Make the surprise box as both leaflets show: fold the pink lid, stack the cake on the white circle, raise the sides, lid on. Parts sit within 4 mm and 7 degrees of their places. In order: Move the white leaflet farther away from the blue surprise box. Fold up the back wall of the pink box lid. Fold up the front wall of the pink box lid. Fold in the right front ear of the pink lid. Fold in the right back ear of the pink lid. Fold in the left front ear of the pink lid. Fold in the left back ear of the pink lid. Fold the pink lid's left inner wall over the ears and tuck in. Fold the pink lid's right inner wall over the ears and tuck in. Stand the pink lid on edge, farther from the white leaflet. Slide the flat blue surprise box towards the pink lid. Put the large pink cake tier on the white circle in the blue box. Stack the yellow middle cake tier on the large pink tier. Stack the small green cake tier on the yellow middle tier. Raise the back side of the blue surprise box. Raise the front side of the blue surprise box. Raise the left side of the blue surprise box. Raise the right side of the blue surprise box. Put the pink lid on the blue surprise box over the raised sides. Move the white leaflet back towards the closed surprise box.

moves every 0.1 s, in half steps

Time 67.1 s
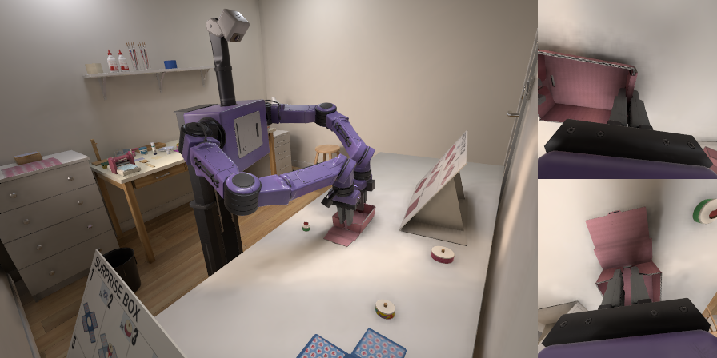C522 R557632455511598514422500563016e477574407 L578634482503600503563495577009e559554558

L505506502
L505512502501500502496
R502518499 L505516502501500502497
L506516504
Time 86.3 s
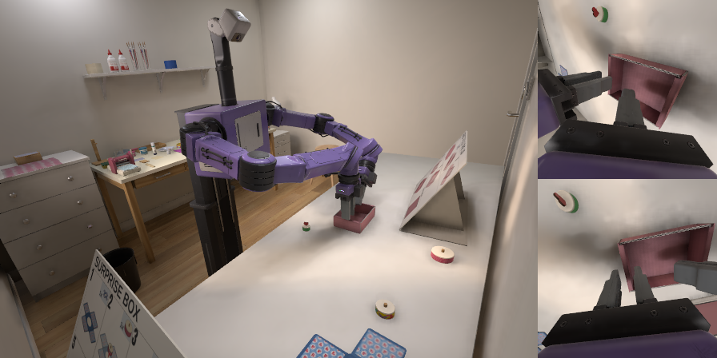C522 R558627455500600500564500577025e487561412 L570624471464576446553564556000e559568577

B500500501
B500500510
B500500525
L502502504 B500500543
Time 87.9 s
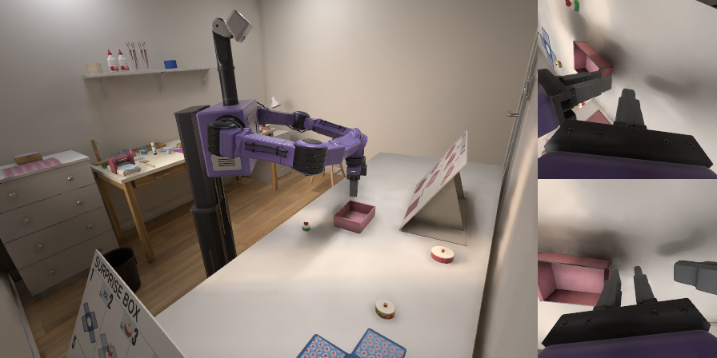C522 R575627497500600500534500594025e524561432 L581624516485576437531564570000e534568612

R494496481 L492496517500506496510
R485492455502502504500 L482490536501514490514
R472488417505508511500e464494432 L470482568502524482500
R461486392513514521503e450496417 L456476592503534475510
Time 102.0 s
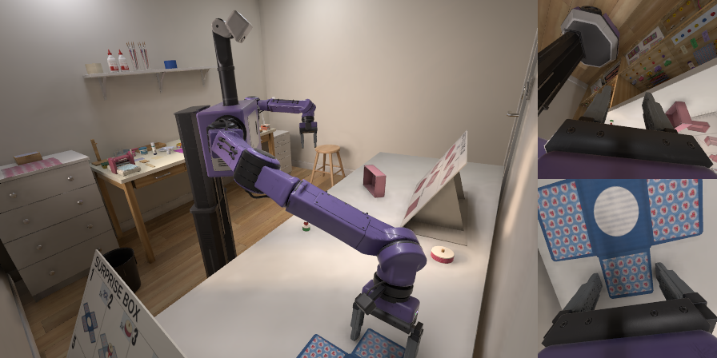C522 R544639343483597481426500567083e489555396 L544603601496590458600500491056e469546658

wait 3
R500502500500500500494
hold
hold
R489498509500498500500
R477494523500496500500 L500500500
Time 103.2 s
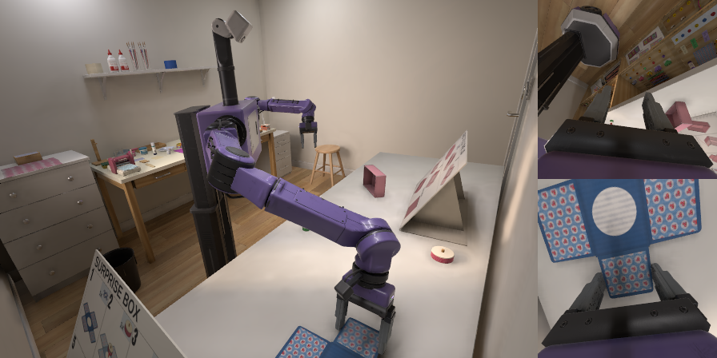C522 R535638353484597479422501563081e472552391 L544603601496590458600500491056e469546658

R430500589502488500500
R436500590502488502500
R443500595502488502500
R451500600500488502500e442502501
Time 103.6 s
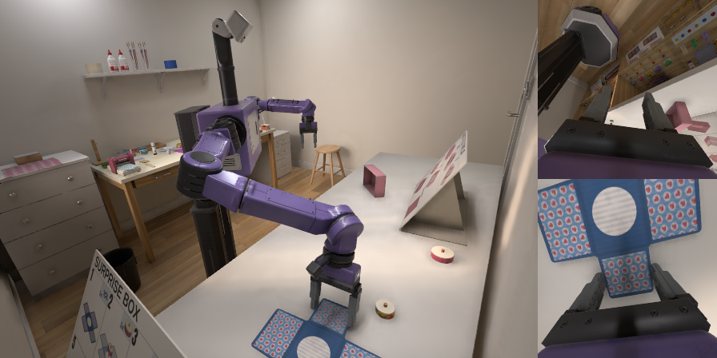C522 R524638368486597478418501557081e455553390 L544603601496590458600500491056e469546658

R462500605500490502500e458500503
R472500608500490502500e476496501
R485502611502490502500
R495500611502490502500
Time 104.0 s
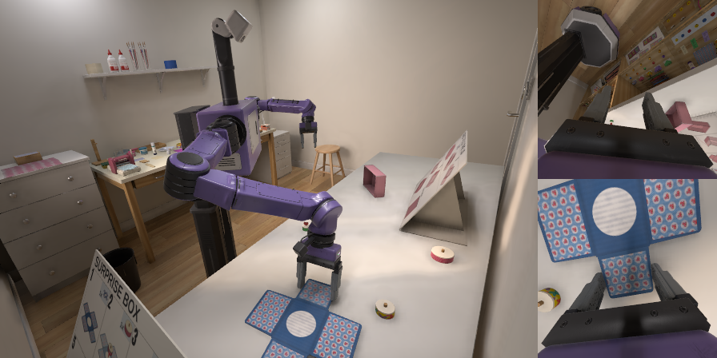C522 R519638386487596477415501552081e449552390 L544603601496590458600500491056e469546658

R505500612502490500500
R513500611500490500500
R523500610500490500500
R535500607502490502500
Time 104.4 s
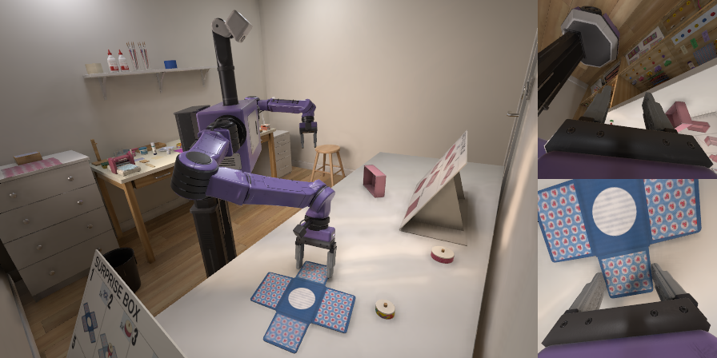C522 R521638405488596476412501547081e456552390 L544603601496590458600500491056e469546658

R546500601502490502500
R556500596502488500500
R565500591500488500500
R572500584500488500500e608500526
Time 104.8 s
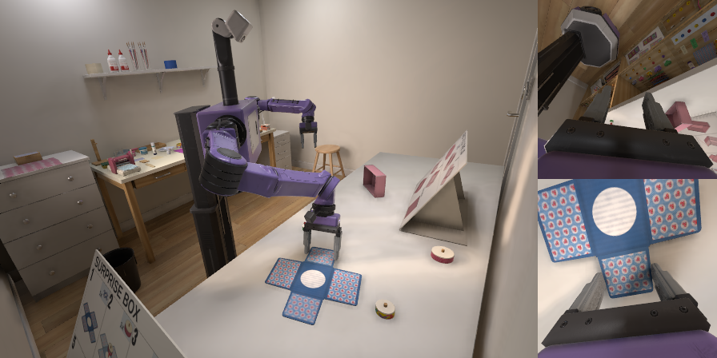C522 R528638420489597476409500542081e473552391 L544603601496590458600500491056e469546658

R580500579500488500500e609502534
R583500575502488500500e603502540
R587500572502486498500e598506547
R585500573502486498500
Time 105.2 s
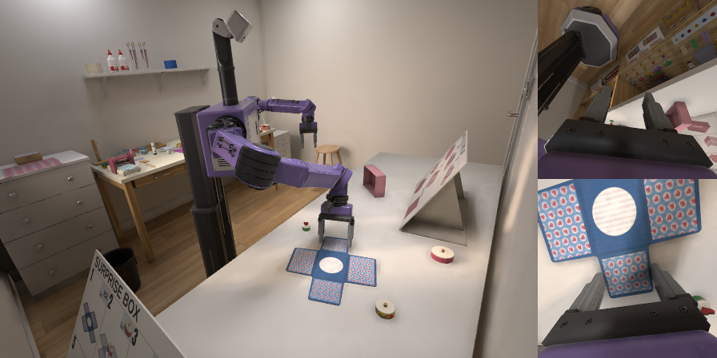C522 R544638435490596475406499534081e492552397 L544603601496590458600500491056e469546658

R582500577500486498500
R576500582500488498500
R569498589500488498500
R560498596502488498500e573510570
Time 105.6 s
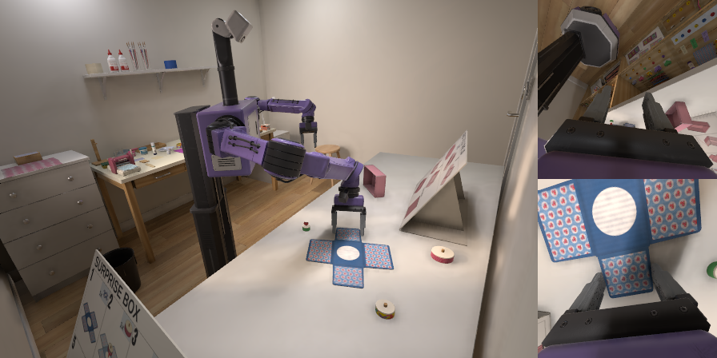C522 R557639449493596475404500527081e507553408 L544603601496591458600500491056e469546658

R548498601502488500500e567512573
R538500604502488500500e559510572
R531500607500490500500e555510576
R527498610500490498500e552508580
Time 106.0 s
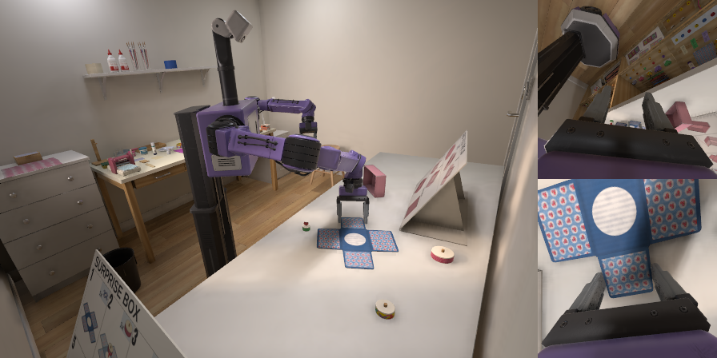C522 R565638466494597475402499520081e518554421 L544603601496590458600500491056e469546658

R521498610500490498500e546508581
R517500609502490498500e540508580
R512500601502492500500e533508577
R509500590502494500500e526508569
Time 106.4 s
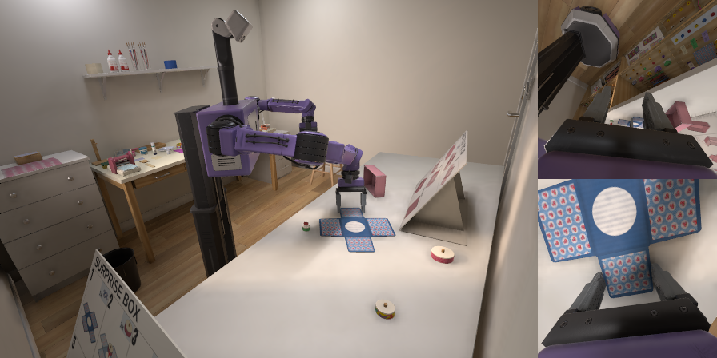C522 R569638485496597474401500515081e526556435 L544603602496590458600500491056e469546658

R506500568500494500500e519508556
R505500546
R503500524
hold
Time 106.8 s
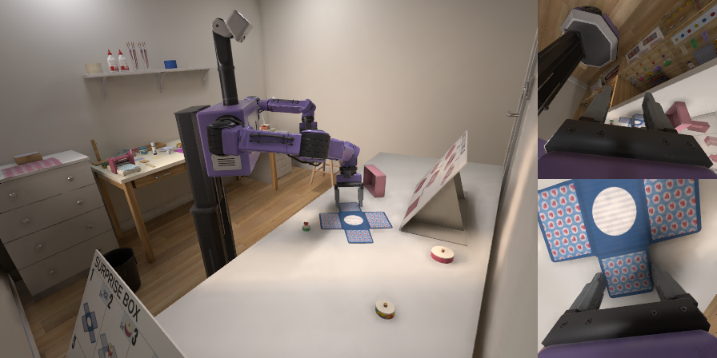C522 R570638494497596474401500512081e528557443 L544603602496590458600500491056e469546658

hold
hold
R500502500500500500513
R500498500
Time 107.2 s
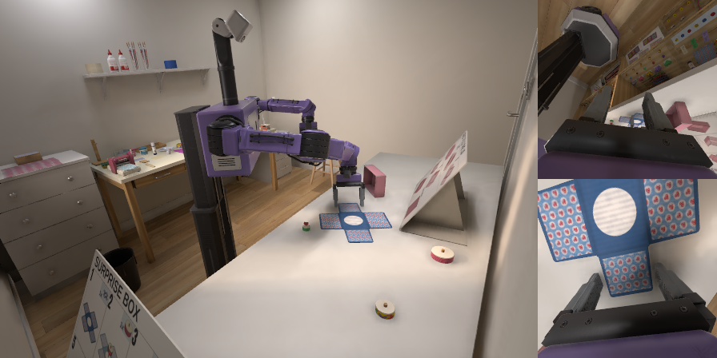C522 R570639495497597474401500512094e528557443 L544603601496590458600500491056e469546658

R500472500
R500446496500498500500
R500446486500492498500
R503468471498480498500e490486467
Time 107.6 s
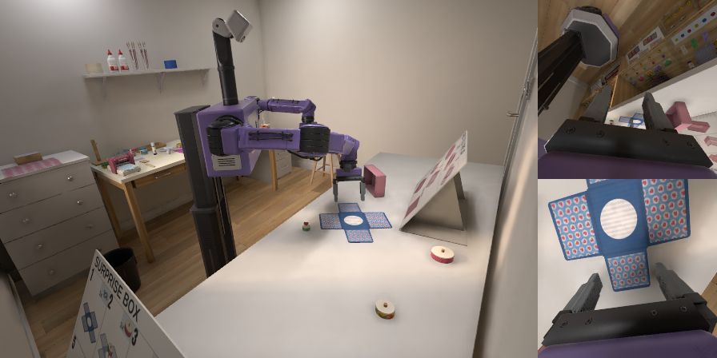C522 R570631494498597474400501510094e528552441 L544603602496590458600500491056e469546658

R510486444496464496500e484500454
R519490419491450495496e474502433
R526488398491442493500e464500418 Le498498500
R529488390491440493495e455504413
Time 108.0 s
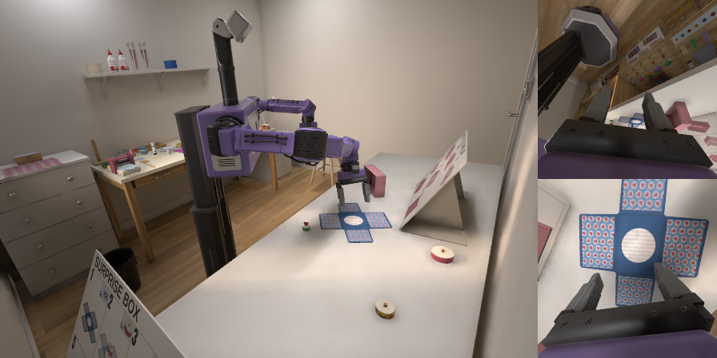C522 R573629480509595471402503481087e524552431 L544603601496590457600500491056e469546658

R533486389491438493500e450506413
R535488389489438493500
R537490389489438491500
R541488388489440491497
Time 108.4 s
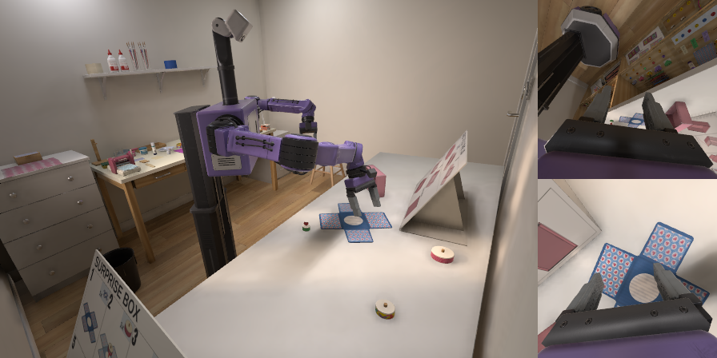C522 R579627461524593472416505446084e515553417 L544603601496590458600500491056e469545658

R543488388491440491500e433506429
R547488388491440493500e434506437
R551488387491440493500e435510445
R555488389491440493500
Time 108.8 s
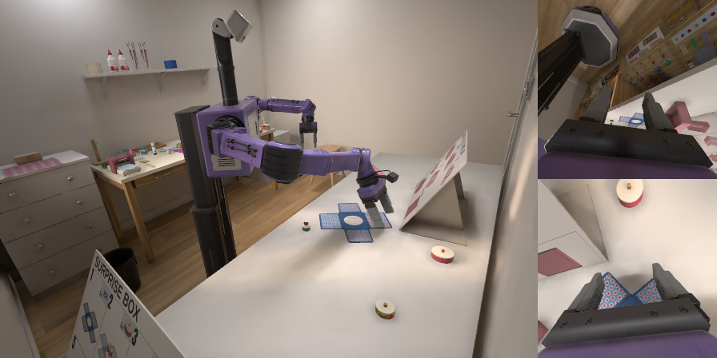C522 R587625442536591478440505420084e504554406 L544603601496590458600500491056e469546658

R562492390491442493500
R568494389491442491500
R578496392491446491500
R586496395493450493500e502516504
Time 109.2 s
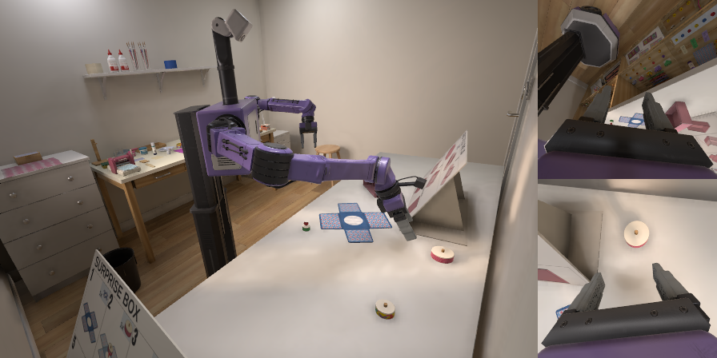C522 R597624425545588486466502406084e498554401 L544603601496590458600500491056e469545658

R592500411493458495500
R592504427495468495500
R575506453498480496500
R555504473
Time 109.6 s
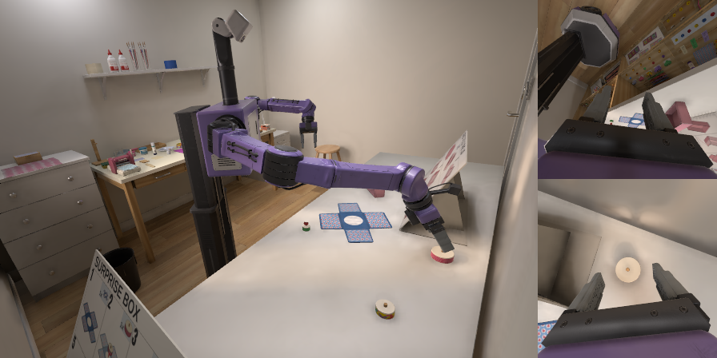C522 R613625411549587494488500401084e504557406 L544603601496590458600500491056e469545658

R531502490
R514502498
hold
hold
hold
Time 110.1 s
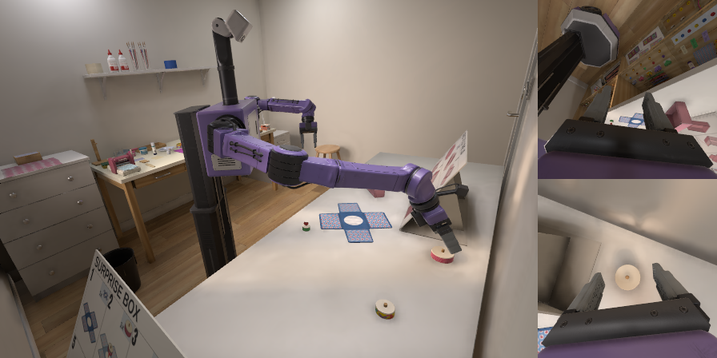C522 R616625410550587494488500401084e507558409 L544603601496590458600500491056e469545657

hold
R500518502500500500493
R500536504500500500491
R501556506
R503560508
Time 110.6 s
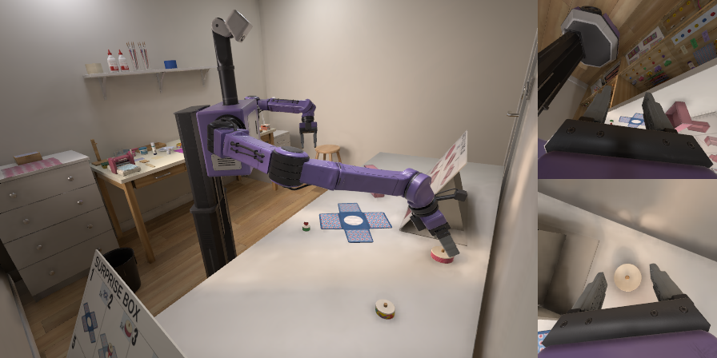C522 R616629410549587494488500401075e508560410 L544603601496590458600500491056e469545658

R503552506
R502536504
R500518502
R498508500
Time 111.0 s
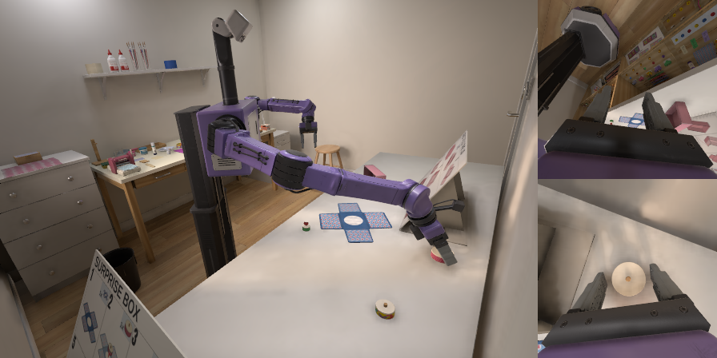C522 R616638411549587494488500401075e510563413 L544603601496590458600500491056e469545658

hold
R500500498500500500475
hold
hold
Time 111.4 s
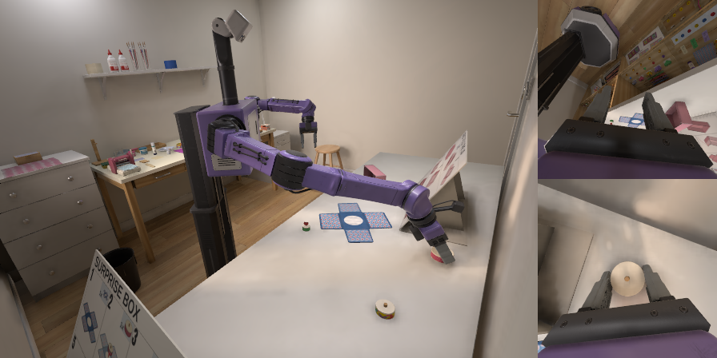C522 R616638411549587494488500401054e510563413 L544603601496590458600500491056e469545658

hold
hold
R500500500500500500496
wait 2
R500484500
R498470502e491492489
R487462510
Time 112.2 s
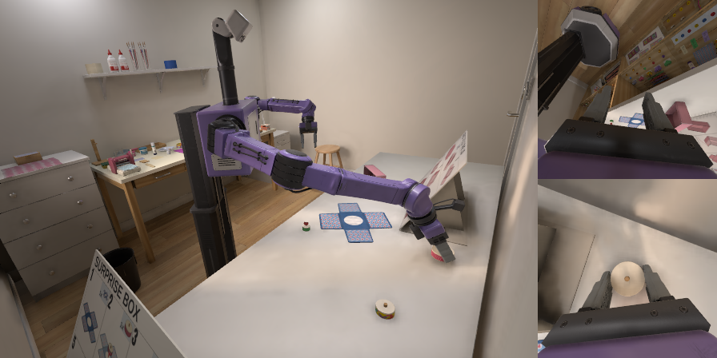C522 R616636411550587494488500401054e509562412 L544603601496590458600500491056e469545658

R471464524
R448466550
R426468573
R410476593e444476454
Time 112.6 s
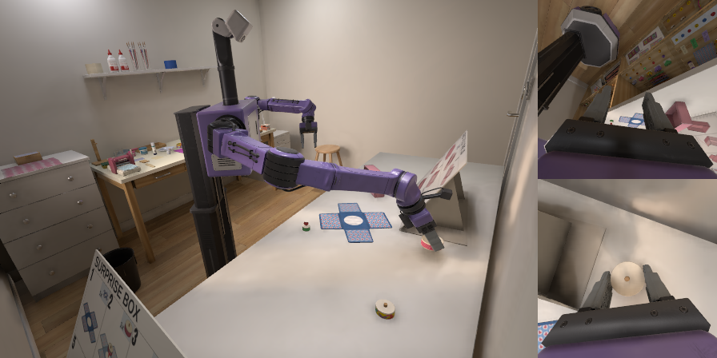C522 R609630418550586494488500401054e503558405 L544603601496590458600500491056e469545658

R403482602e451486463
R404488606e461490472
R406490606e472494481
R408494607e478498486
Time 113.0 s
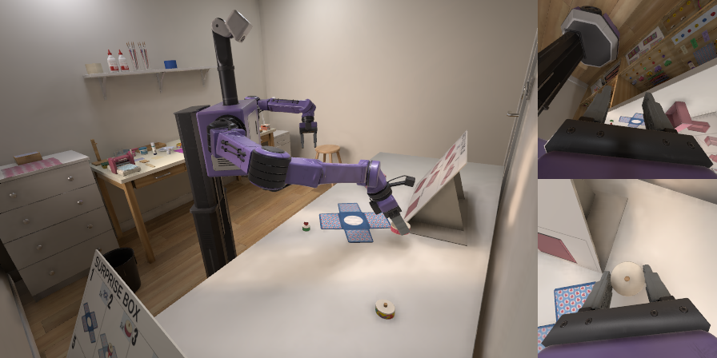C522 R593627435550586494488500401054e495555400 L544603601496590458600501491056e469546658

R408498609
R408500611
R410502611
R420504606
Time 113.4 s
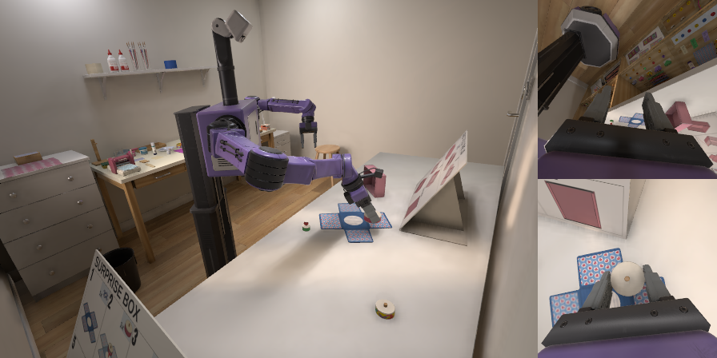C522 R578627454550586494488500401054e495555399 L544603601496590458600500491056e469546658

R433506595
R456508574e526514517
R476508549
R491508527
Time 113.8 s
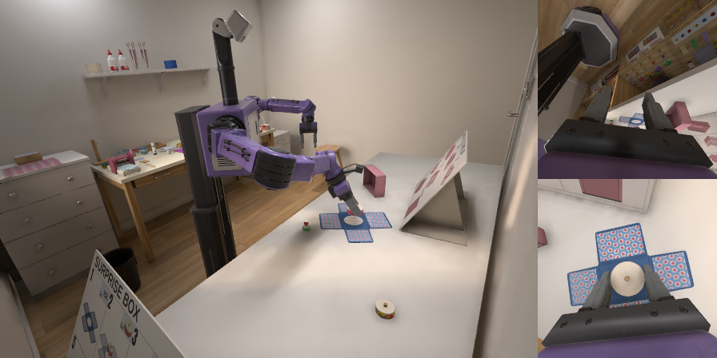C522 R569628468549587494488500401054e499557402 L544603602496590458600500491056e469546658

hold
hold
hold
R500510500
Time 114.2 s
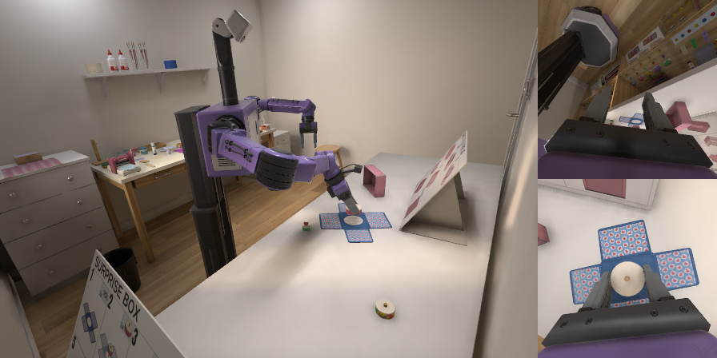C522 R569628469549587494488500401054e500558403 L544603601496590458600500491056e469546657

R498522500
R498532502
R498534502
R498532502
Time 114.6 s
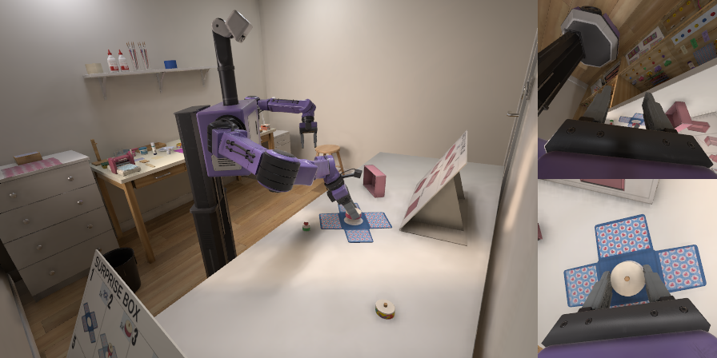C522 R568633470549587494488500401054e501559404 L544603601496590458600500491056e469546658

R500526500
R500520500
R500516500
hold
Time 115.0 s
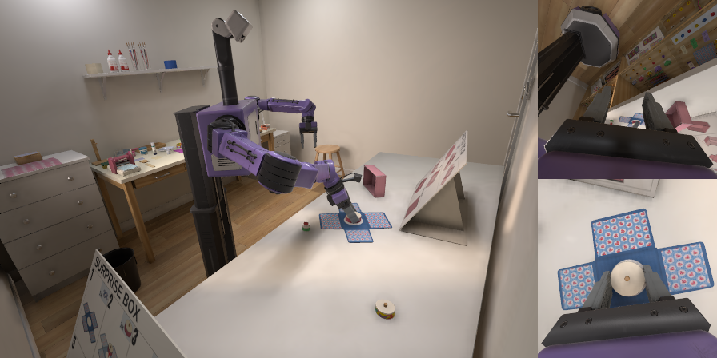C522 R568637470549587494488500401054e502561405 L544603601496590458600500491056e469546658

hold
hold
hold
R500498500500500500524
R500496500
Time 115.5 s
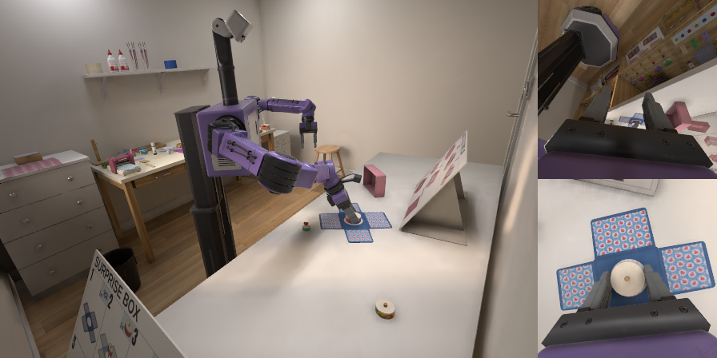C522 R568637470549587494488500401071e502561405 L544603601496590458600500491056e469546658

R500486500
R500474500
R500454500e491486489
R500442496
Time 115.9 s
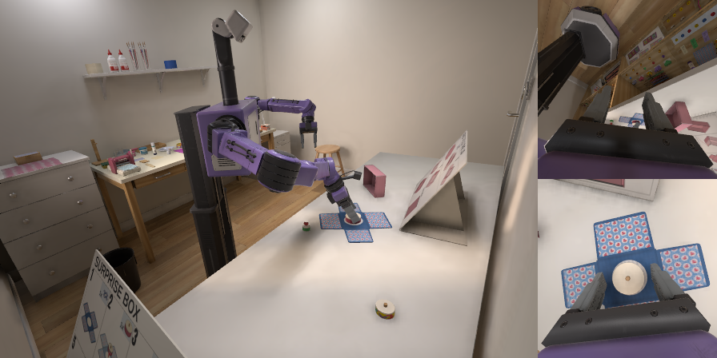C522 R568633470549587494488500401078e501559404 L544603601496590458600500491056e469546658

R498450480500502500500
R495472458500506502497
R492490418500512502500
R489498387502516504500
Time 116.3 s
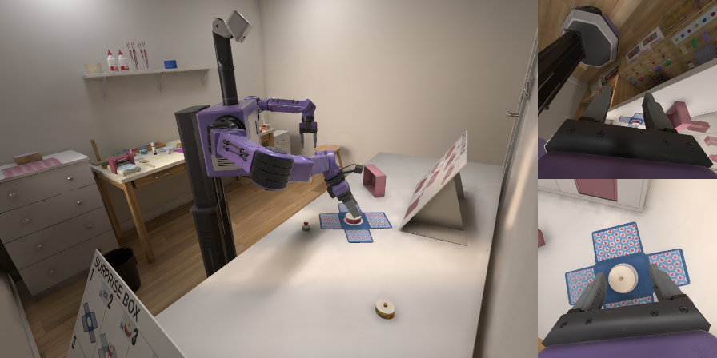C522 R568627466549587493486500401075e496556400 L544603602496590457600500491056e469546658

R486500365503518506500
R485498357503520506500e405490459
R485498357501520506500e409492466
R487498357501520506497e412492472
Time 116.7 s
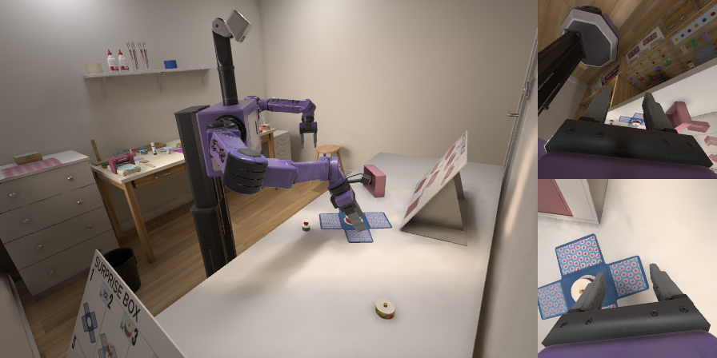C522 R565627440545589489474501403075e480554393 L544603601496590458600500491056e469545658

R487498357501520506500
R487496357501520506500
R485498357500520504500
R485498357502520504500
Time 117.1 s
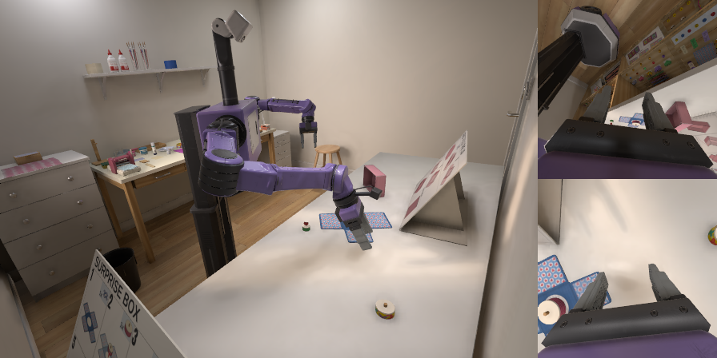C522 R563626415541590485463501407072e468552390 L544603601496590458600500491056e469546658

R485498357503520506500
R485496357501518506497
R485498357501518506497
R483498359500520504500
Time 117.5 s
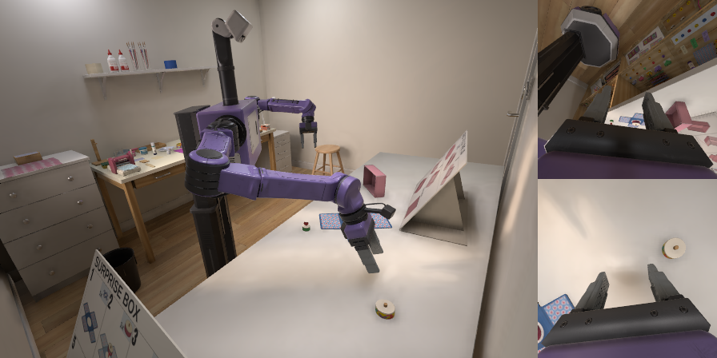C522 R560626391536592482453501412069e461551390 L544603601496590458600500491056e469546657

R485498369500518504500
R486498385500516504500
R492498412500512504500
R495498442500508502500
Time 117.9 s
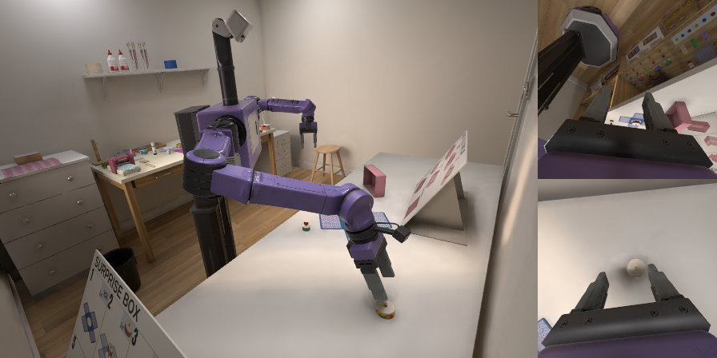C522 R558626370532593479445500417069e460551389 L544603601496590458600500491056e469546657

R496498470
hold
R500498496500502500500
hold
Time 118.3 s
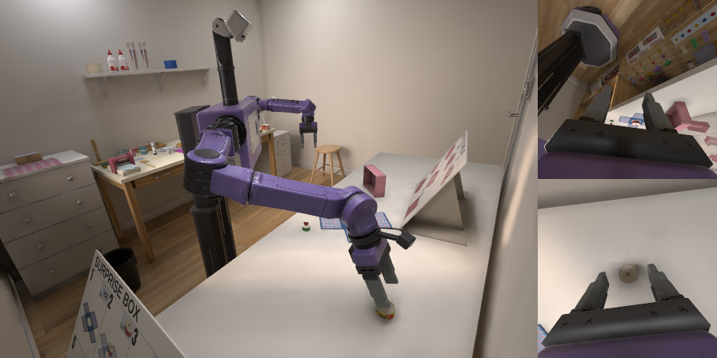C522 R557626367531593479443500418069e460551389 L544603601496590458600500491056e469546658

R500500500
R500504502500500500495
R500518502
R500536502500500500496
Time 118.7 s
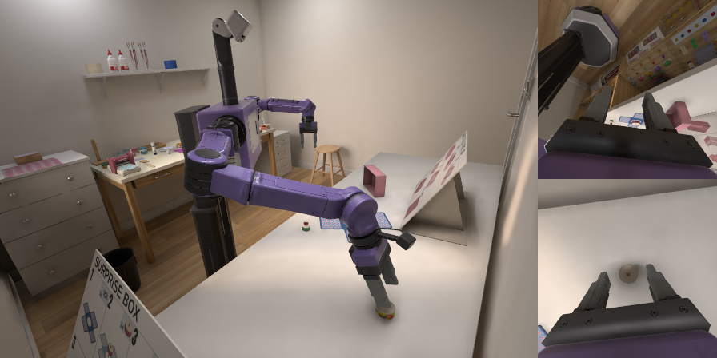C522 R557626367531593479443500418064e461551390 L544603601496590458600500491056e469546658

R500554502
R502560504
R502552502
R500536502
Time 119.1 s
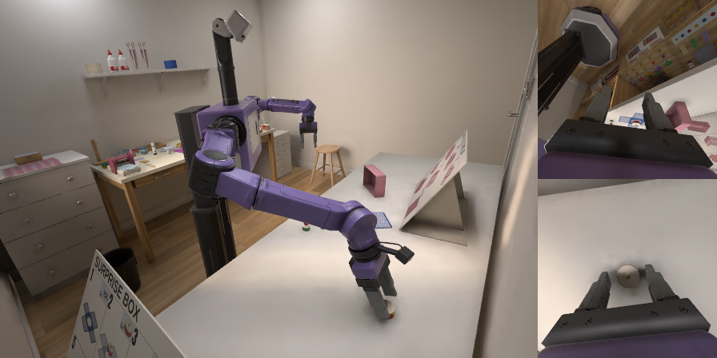C522 R558636367531593479443500418061e464552390 L544603601496590458600500491056e469546658

R500518500
R498508500
hold
R500500500500500500475
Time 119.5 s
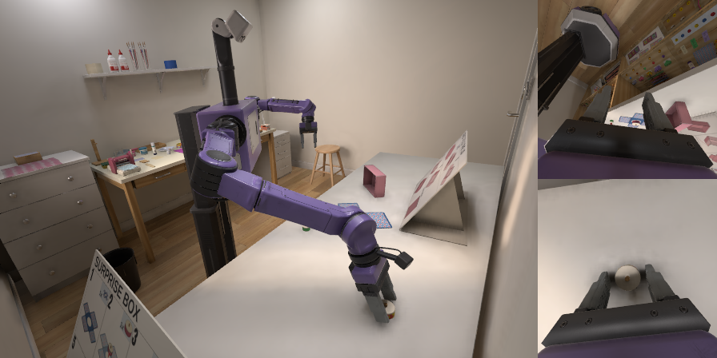C522 R557638367531593479443500418061e465553390 L544603601496590458600500491056e469546658

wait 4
R500500500500500500495
hold
hold
R500486500
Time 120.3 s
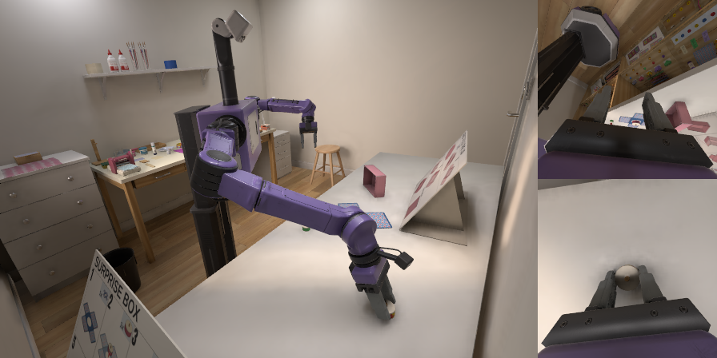C522 R558638367531593479443500418041e465553390 L544603601496590458600500491056e469546658

R500472504
R498468520500498500500
R497476545
R500480583500496500500
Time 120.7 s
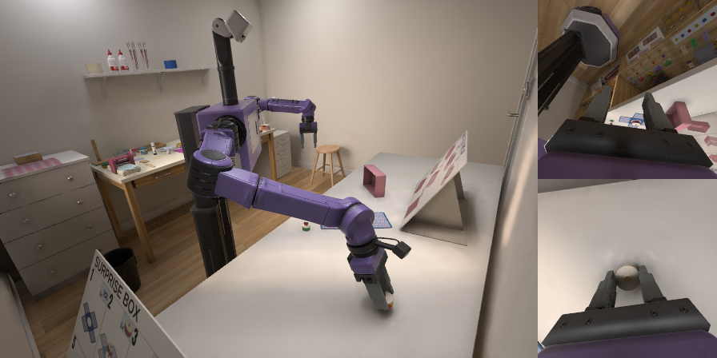C522 R557634371531593479444500417041e463552390 L544603601496590458600500491056e469546657

R501480615500494500500
R502478637500492500500
R501478645500490500500
R501478647500490502500
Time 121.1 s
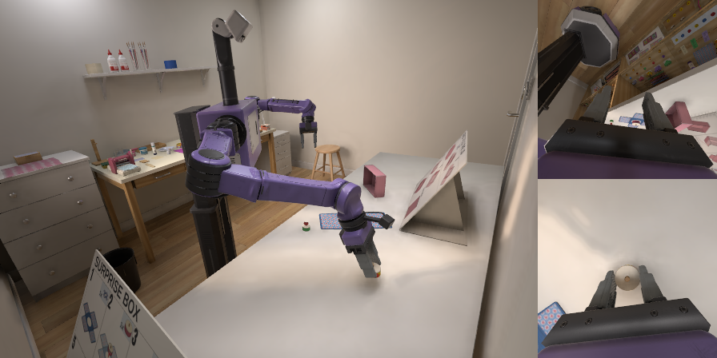C522 R558630394532592480447500415041e462552390 L544603601496590458600500491056e469546658

R501480647500492502500
R501480647502492500500e543506505 Le500500502
R501482649502492500500e551506508
R501484649502490500500e564510513
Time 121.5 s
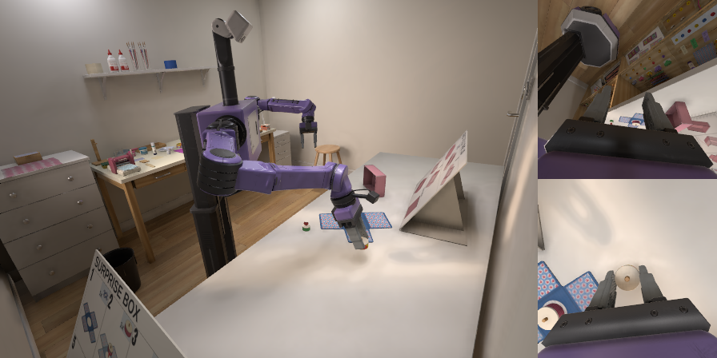C522 R558626419533593482451500413041e468552390 L544603601496590458600500491056e469546658

R503484649500492500500e579506517
R503486649500492500500e587508524
R503486647500492500500
R502490637
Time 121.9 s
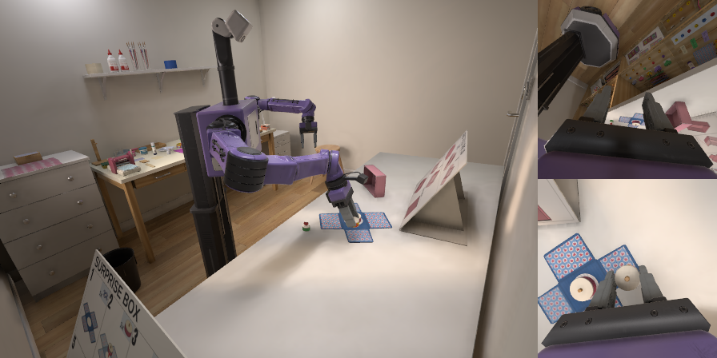C522 R559624445534593483456500410041e483553394 L544603601496590458600500491056e469545657

R500494621502494500500
R500498589
R499500561
R500502530500498500500
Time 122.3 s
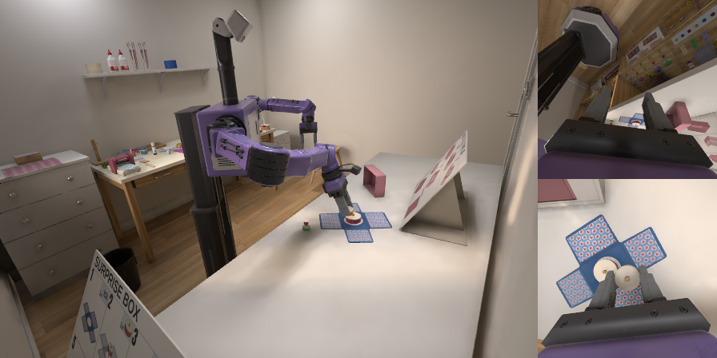C522 R559624460534593484457501409041e495553400 L544603602496590458600500491056e469545658

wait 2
R500500500
hold
R500500502
R509504509
